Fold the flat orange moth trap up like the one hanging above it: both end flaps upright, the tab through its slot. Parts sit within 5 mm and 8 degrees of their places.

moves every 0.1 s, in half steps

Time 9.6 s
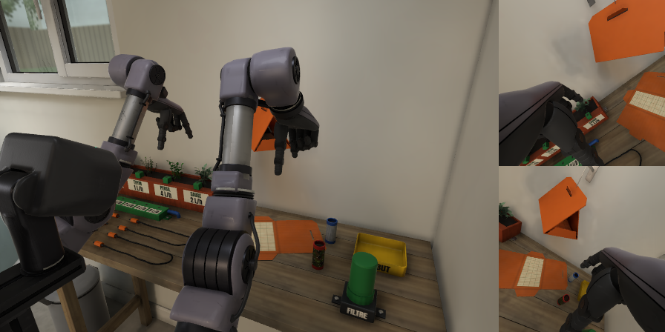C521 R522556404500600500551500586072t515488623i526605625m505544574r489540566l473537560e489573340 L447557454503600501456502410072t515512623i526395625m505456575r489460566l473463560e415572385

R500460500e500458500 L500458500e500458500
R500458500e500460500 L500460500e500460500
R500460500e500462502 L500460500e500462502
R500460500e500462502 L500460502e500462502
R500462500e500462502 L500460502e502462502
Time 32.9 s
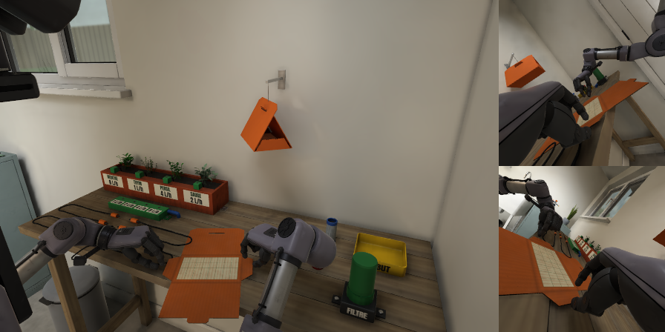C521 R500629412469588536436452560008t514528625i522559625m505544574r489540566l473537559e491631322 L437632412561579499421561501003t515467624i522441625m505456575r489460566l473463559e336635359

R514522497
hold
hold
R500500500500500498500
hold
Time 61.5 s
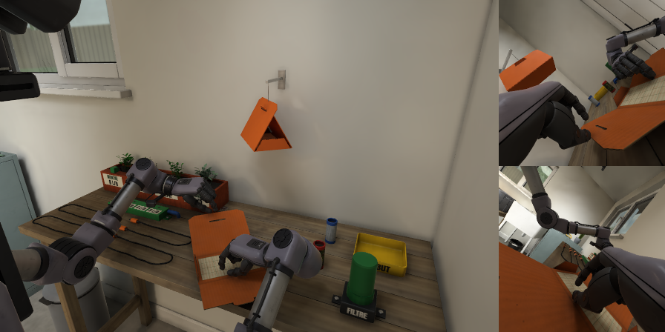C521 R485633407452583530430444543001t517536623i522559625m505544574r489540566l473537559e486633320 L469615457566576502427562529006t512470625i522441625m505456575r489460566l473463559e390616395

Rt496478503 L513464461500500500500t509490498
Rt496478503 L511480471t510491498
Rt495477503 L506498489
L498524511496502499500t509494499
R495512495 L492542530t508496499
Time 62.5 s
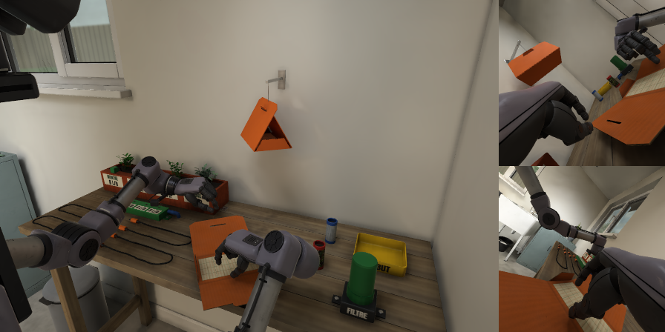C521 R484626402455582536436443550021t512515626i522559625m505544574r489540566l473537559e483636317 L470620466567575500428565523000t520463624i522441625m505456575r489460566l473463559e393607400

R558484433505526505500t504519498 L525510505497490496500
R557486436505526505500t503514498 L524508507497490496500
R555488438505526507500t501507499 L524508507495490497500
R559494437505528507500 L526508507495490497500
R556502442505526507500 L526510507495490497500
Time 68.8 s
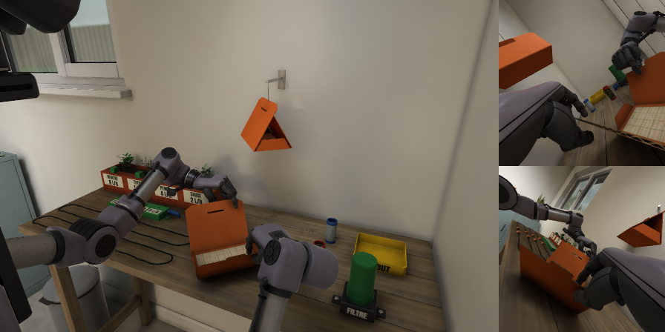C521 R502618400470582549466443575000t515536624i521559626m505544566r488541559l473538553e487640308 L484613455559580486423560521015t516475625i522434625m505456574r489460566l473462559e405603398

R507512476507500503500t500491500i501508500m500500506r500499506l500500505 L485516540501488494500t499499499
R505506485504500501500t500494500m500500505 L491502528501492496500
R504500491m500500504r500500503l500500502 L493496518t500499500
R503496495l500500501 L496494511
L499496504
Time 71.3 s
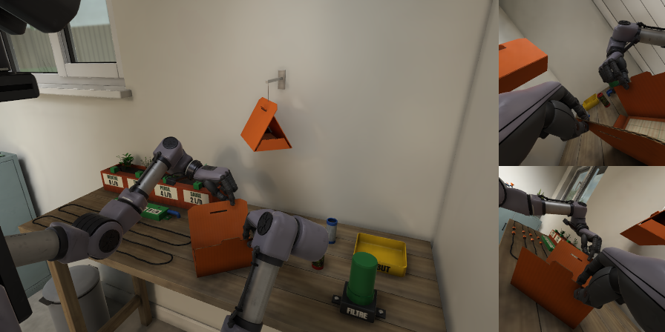C521 R499613410470586540466451580000t515540624i521554626m505544570r489540562l473538556e483632323 L485605447550584480421554529000t514457624i521446625m505456571r489460563l473462557e409600397

R486504533491500498500m500500497r500501497l500500498 L513498465499510506500m500500497l500500498
R487506529494500499500 L513502471499508506500m500500497r500499497l500500498
R490508522494500499500m500501498l500501498 L509504476499506504500
R493510516t501505499r500501499 L507504482498504502500m500500497l500499498
R495510507498500500500 L504504489498502502500
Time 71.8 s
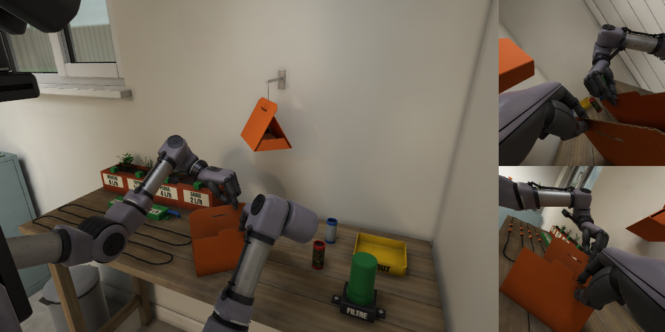C521 R497613417471589535465456583000t515540624i521555626m505544566r488541559l473538554e480627330 L487605441545586477421550534000t513457624i521446625m505456568r488459559l473462554e413600395

R496508503 Lt504494499r500499499
L502504498
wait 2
Rt500502499i499495498 L502506500
Rt500499500i500499500 L502508500
Ri500501500
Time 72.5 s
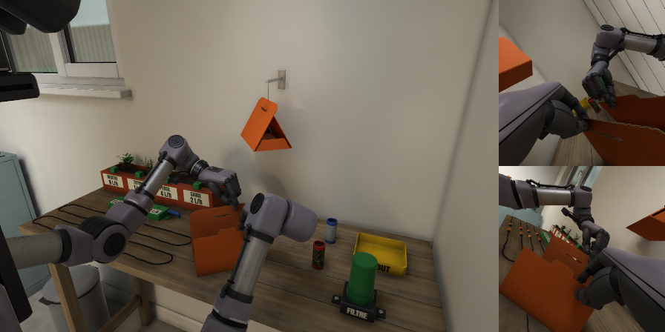C521 R496613418471589534466457583000t515540623i521557627m505545566r488542558l473539553e479626330 L488605440544587477421550535000t514457624i521445625m505456566r488458558l473461553e413600395

hold
Rt500499500i500500499
Rt500498500
Rt500494500i500504499
R501502496t500489500i501508499m500499504r500499504l500499503
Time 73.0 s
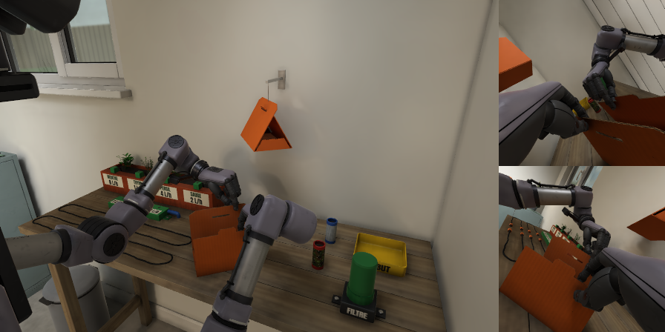C521 R496614417471589534466457583000t515537624i521559626m505545566r488542558l473539553e479627330 L488605440544587476421550535000t514456624i521445626m505456566r488458558l473461553e413600395

R504500487504500499500t500487500m500499505r500499505l500499505 Lt505496498i499508497m500499500l500499500
R507500476506500501500t500488500i500504500m500500506r500499505
R513504461511500502500t500492500m500500504r500499504l500500503
R516508448515500501500i500499500m500500503l500500502
R515514444515500501500t500499501r500500502
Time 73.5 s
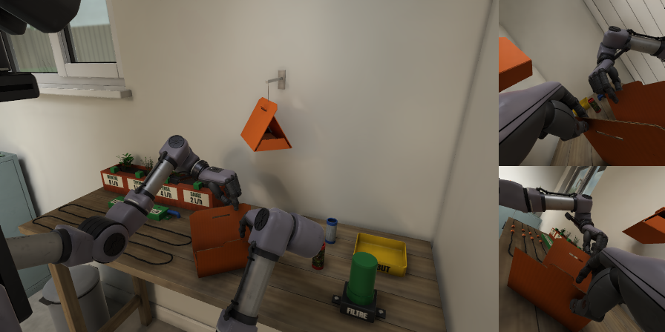C521 R498614410471586541466450580018t515521624i522565626m505544573r489540565l473538558e481633322 L488605440544587476421550535000t514457624i521445625m505455566r488458558l472460553e413600395

R516520446515498501500t500503501
R515524452513498502500t500506500
R513524455513500502500t500506500
R513496451509500502500t500505500
R516472446
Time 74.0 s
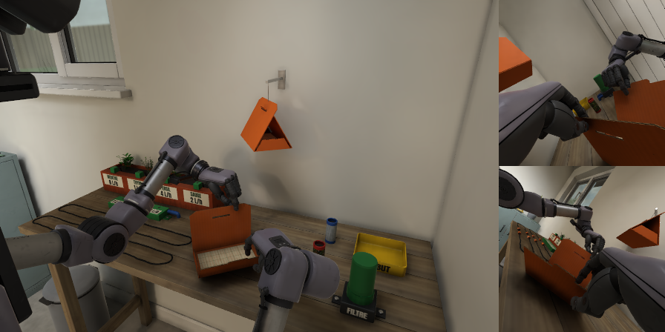C521 R502618397470581551466441574012t515527624i522565625m505544574r489540566l473538559e488642304 L488605440544587476421550535000t514457624i521445625m505455566r488458558l472460553e413600395

R520478449498498498500 L500506500
R522506455493498493500
R515528464492498491500
R507538474493498493500
R496536493493496495500
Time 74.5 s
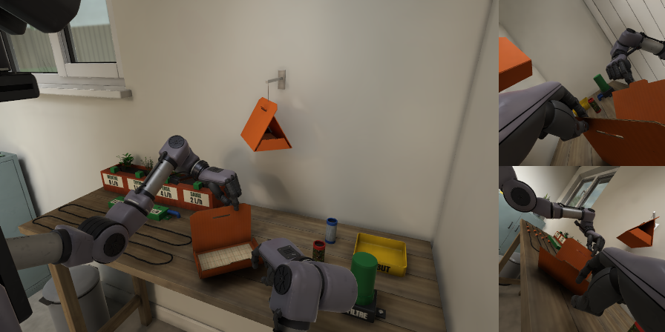C521 R506620387473584547462446576011t515529625i522565625m505544574r489540566l473538559e497643294 L488605440544587476421550535000t514457624i521445625m505455566r488458558l472460553e413600395

R491530506493496495500
R491516508
R496506503498500498500
hold
hold
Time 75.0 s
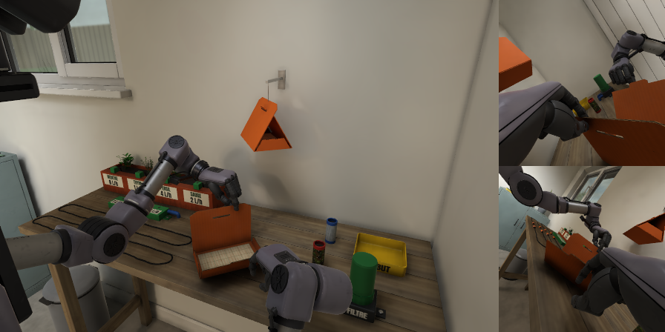C521 R505624387474587543460450577011t515529625i522565625m505544574r489540566l473538559e493643296 L488605440544587476421550535000t514457624i521445625m505455566r488458558l472460553e413600395

R504492520t500502500i500499500
R506484540502500500500t500505500i500496500
R500476549504500501500
R489474545505498503500t500502500i500499500
R481472551507498503500t500506498i499495498m500500499r500500499l500500499
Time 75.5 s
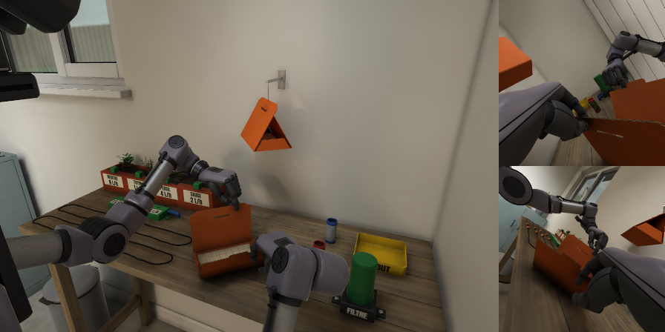C521 R505620395473586545460448576005t515533625i522561625m505544574r489540566l473538559e492640306 L488605440544587477421550535000t514457624i521445625m505455566r488458558l472460553e413600395

R479472557511498504500t500507498i499494498m500500497r500500497l500500497
R479480557513498504500
R481492551513498504500m500500497r500500497
R483508548511498506500m500500497r500500497l500500498
R484520542509498506500t500494502i500504502m500500504r500500503l500500503
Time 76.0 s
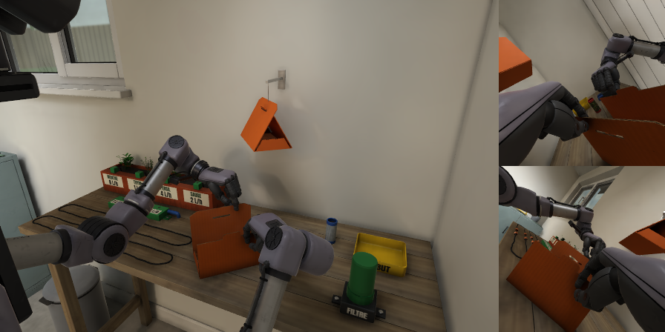C521 R500616411469579552460439569000t515540623i521555623m505544570r489540562l473538556e486636317 L488605440544587476421550535000t514457624i521445625m505455566r488458558l472460553e413600395

R487528535509498504500i501505503
R491528526509500502500i501506503
R493528518i501505502m500500501
R494526509502500502500t500499500i500504501
R496516503
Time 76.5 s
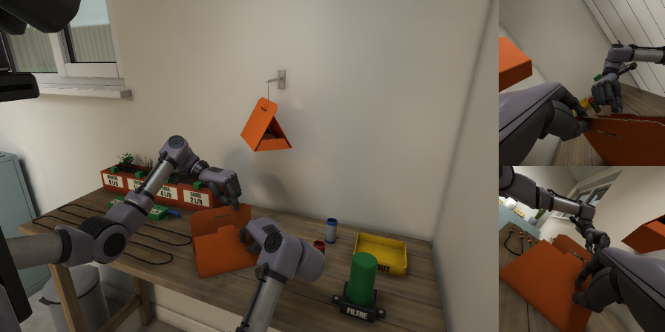C521 R497622418466575557461434565004t515534625i522561627m505544574r489540566l473538559e483636317 L488605440544587476421550535000t514457624i521445625m505455566r488458558l472460553e413600395

R500506500i500501500
hold
Ri500499499
Ri500499499 Lt503497500i500507498
Ri500499499 Lt501499500i500502499
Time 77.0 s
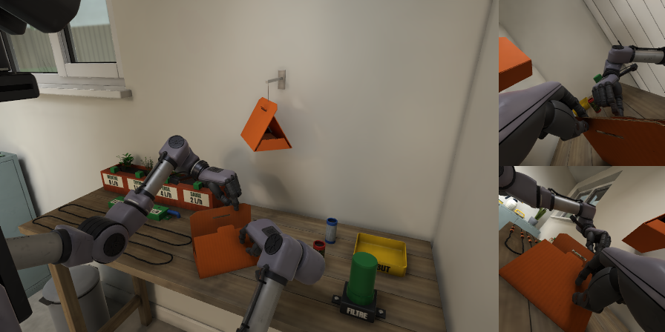C521 R497623418466575557461434564004t515533624i522561626m505544574r489540566l473538559e483636317 L488605440544587476421550535000t514457624i521445626m505455566r488458558l472460553e413600395

R498502500i500499500 Lt500501500i500499500
Ri500499500
Ri500499500 L500506500t501502500
Lt501502500i500499500
R500500500 Lt501504500i500497500
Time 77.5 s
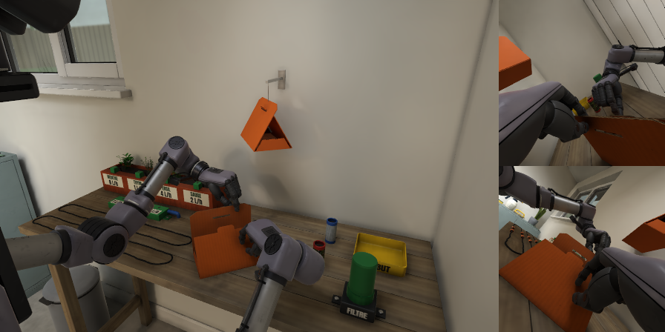C521 R497623418466575557461434565003t515533624i522560625m505544574r489540566l473538559e482636317 L488606440544587476420550535000t514458623i521442626m505455566r488458558l472460553e413601395

Lt501511500i501493499m500501503r500501502l500501502
Lt502516500i501490499m500501505r500501505l500501504
Lt502520500i501489500m500500506r500501505l500501504
Lt502518500m500500505r500501505l500501504
Lt501513500i500498501l500501503
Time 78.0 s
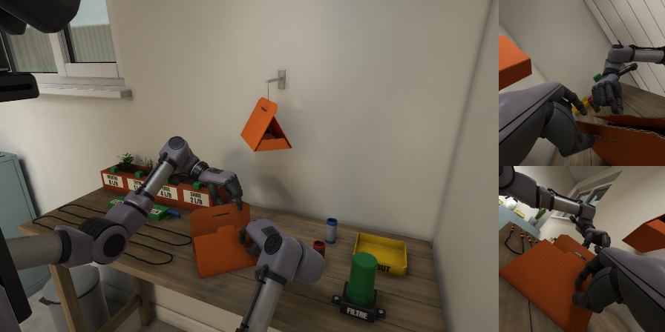C521 R497623418466575557461434565003t515533624i522560625m505544574r489540566l473538559e483636317 L488606440544587476420550534024t516482624i523430625m505456572r489460564l473462558e413601395

Lm500500502r500500502
Lt500502500i500501500r500500501
R500502502 Lt500499500m500500501r500500501
Lt500497500
Lt500495501
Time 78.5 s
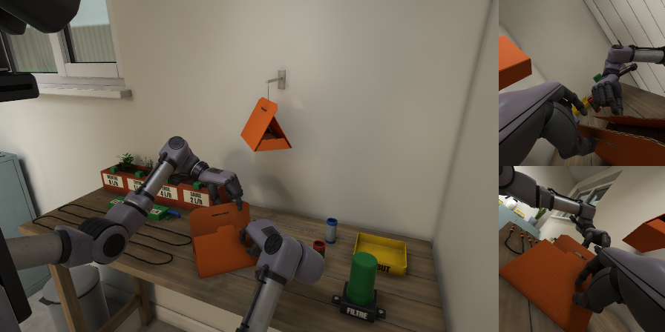C521 R497623418466575557461434565003t515533624i522560625m505544574r489540566l473538559e483636317 L488606440544587476420550534026t515485624i522431626m505456574r489460566l473462559e413601395

L505496495502504502500t500494501
L508490490505506503500t500493501
Ri500500501 L512490487t500494500
R498500500 L511496486500504502500t500494500
L513502481498506502500
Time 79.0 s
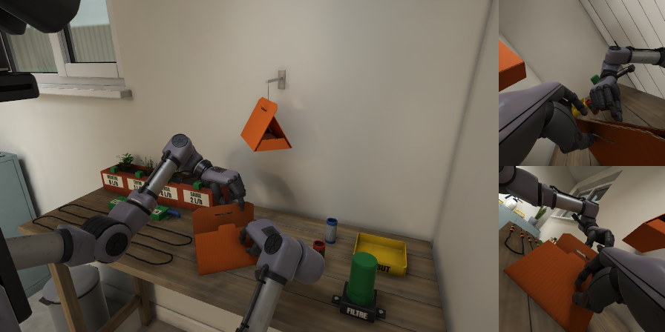C521 R497623418466575557461434565003t515533624i521559626m505544574r489540566l473538559e483636317 L490605437541588476421548539019t515477625i522431626m505456574r489460566l473462559e415599394

L514500479496506503500t500496499
L515502481497504505500
Ri500501500 L513504481499504504500
L513506481498504502500t500499500
L509506484496504503500
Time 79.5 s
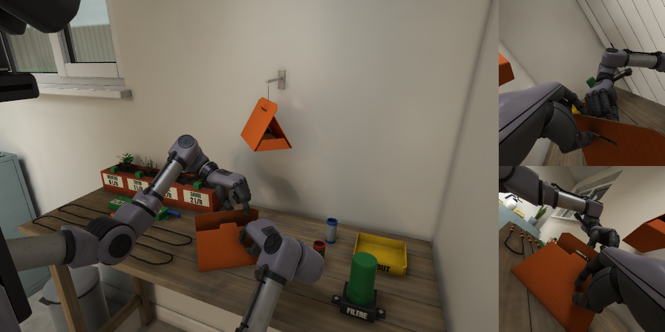C521 R497623418466575557461434565003t515533624i521559626m505544574r489540566l473538559e482636317 L493605432538589473421546541017t515475624i522431626m505456574r489460566l473462559e419599392

Ri500501500 L506504491t501500500
Lt501500500
Lt501501500
Ri500501500
Lt500502500i500498500
R500502502 L502500500t501506500i501495500
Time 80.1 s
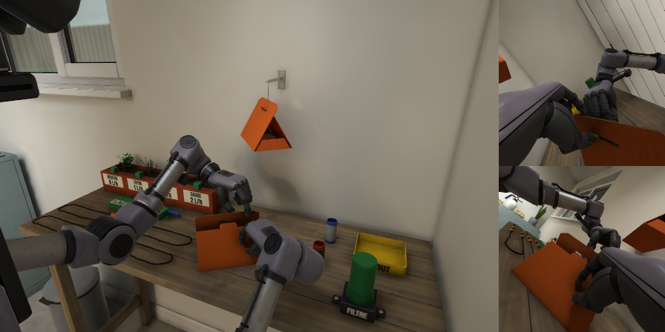C521 R497623418466575557461434565003t515533624i522559626m505544574r489540566l473538559e482636317 L494606431537589472421546541019t515477624i523430626m505456574r489460566l473462559e420599391

R500504502i500502500 L506500501t501509500i501493500
R498504502 L507500503t501509500
R499504504 L503502504t501506500
R497506507 L499506506
R499506506i500499500 L497508507
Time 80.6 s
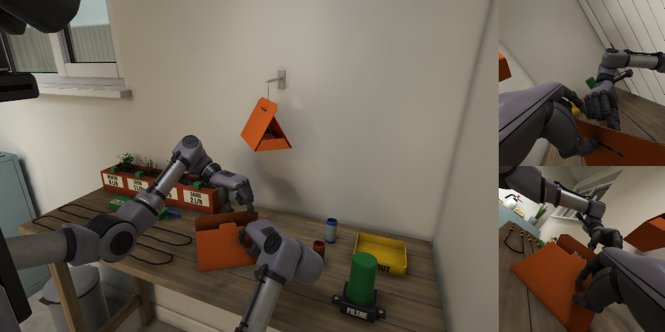C521 R497624419466575557461434565004t515533624i522561625m505544574r489540566l473538559e482636317 L495606432537589472421546541032t515487624i523423626m505456574r489460566l473462559e420597392

R499504504 L497506507t501500500
L499506504t500499500
R498502500 L500506502t500498500
L500506500
R500502500 Lt500498500
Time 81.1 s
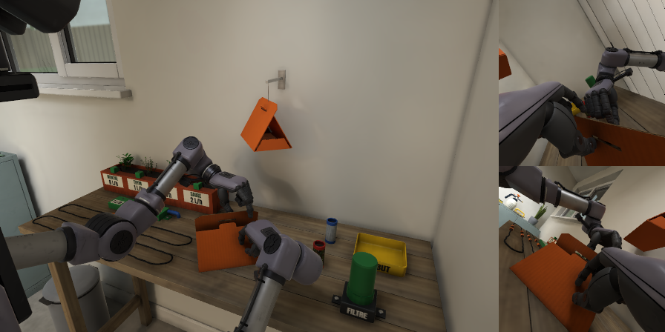C521 R497625420466575557461434565003t515533624i522560625m505544574r489540566l473538559e482636318 L494608433537589472421546541031t515486624i523423626m505456574r489460566l473462559e420597392

Lt500498500
Lt500498500
Lt500498500
Lt500497501
R500500498 L501502496
L503504493
R500500498 L502504491t500498500
L502504491
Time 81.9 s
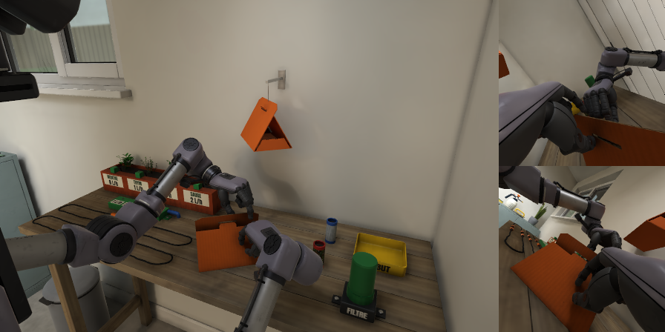C521 R497625419466575557461434565003t515533624i522560625m505544574r489540566l473538559e482636317 L494608432537589472421546541028t515483625i523423626m505456574r489460566l473462559e420598392

L501504494t500499499
L501502494
R500500500 L501502494
L503502493t501500500
R502500498 L501502494
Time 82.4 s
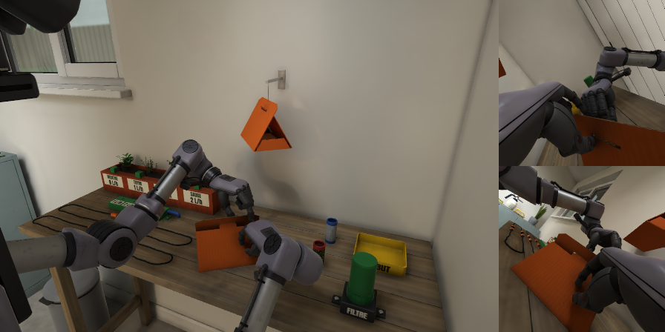C521 R497624419466575557461434565003t515533624i522559625m505544574r489540566l473538559e482636317 L495609430537589472421546541029t514483624i523423626m505456574r489460566l473462559e420600390

L501502496
hold
hold
hold
Ri500501501 L501502494
L502504489t501499500
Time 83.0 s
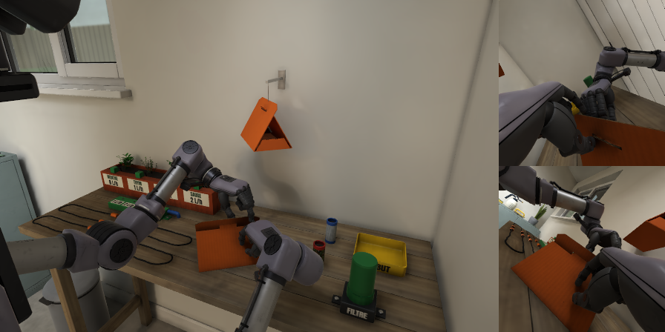C521 R497624419466575557461434564003t515533624i522559625m505544574r489540566l473538559e482636317 L495609429537589472421546541029t514484624i523423626m505456574r489460566l473462559e420601390

R500502498 L502508487t502499500
L502508489
hold
hold
R500504500i500503500 L500502500t503498500
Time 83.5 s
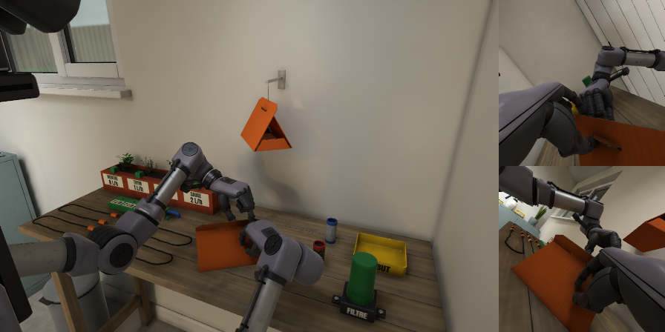C521 R497624419466575557461434564003t515533624i521558626m505544574r489540566l473538559e482636317 L495610428537589472421545542030t514484624i523423626m505456574r489460566l473462559e421603388

L499500506t504498500
R500504498 L498498509
R500502498 L498496511
L497496507t500499500
Ri500499500 Lt498501500
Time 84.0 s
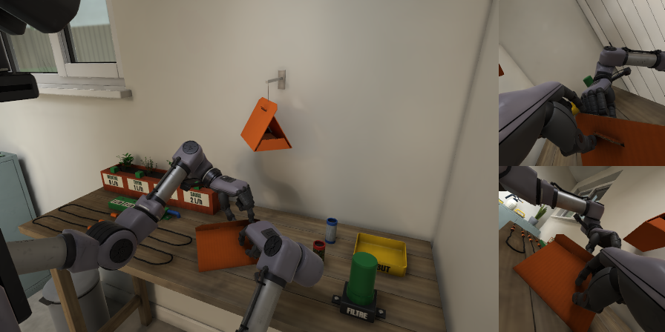C521 R497625418466575557461434565004t515533624i522561626m505544574r489540566l473538559e482637317 L495609430537589472421546541028t517483624i523423626m505456574r489460566l473462559e420601390

hold
hold
R502496491t500496500i500503500 L500492502t499504500i500497500
R502494481t500493500i501507500 L501484504t500507500i501493500
R505496473t500490500i501510500 L496478511
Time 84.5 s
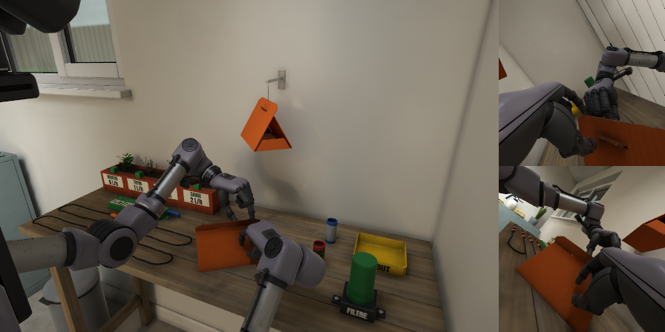C521 R497624416466575557461434565010t515529624i522565626m505544574r489540566l473538559e483637315 L495607430537589472421546541035t515488624i524419626m505456574r489460566l473462559e420600390

R512494467t500489500i501511500 L487478519t500504500
R539470472t500488500i501511500 L462480534
R567446479t500488500i501511500 L436484545
R584432483t500489500i501510500 L421486552
R586432483 L418488551
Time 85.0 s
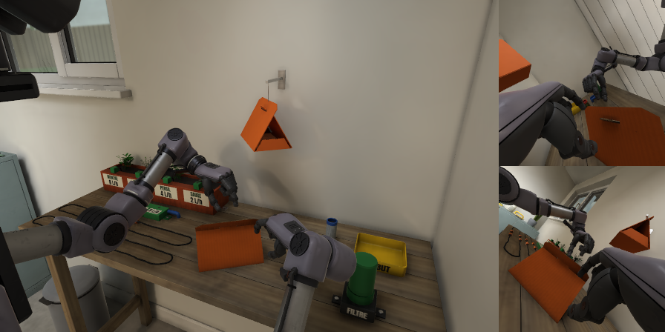C521 R512612409466575557461434565036t515512625i524581626m505544574r489540566l473538559e498635311 L481602441537589472421546541039t515490624i524417626m505456574r489460566l473462559e413595398

R584434481 L420488549
R578438482 L425488545
R551460488 L451492530
L484498511
L498502500
